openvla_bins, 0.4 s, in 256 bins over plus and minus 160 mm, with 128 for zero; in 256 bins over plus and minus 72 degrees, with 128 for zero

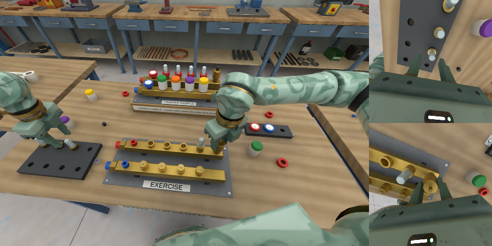R 116 69 466, 0 65 76, 88 -37 31, 35. L -429 53 489, -1 65 76, 2 -76 65, 43. Base. Head -14 50. Camera 1381, 0 -64 -77

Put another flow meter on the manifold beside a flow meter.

128 128 128 128 186 197 67 128 128 128 128 128 128 99 128 128 128 128 128
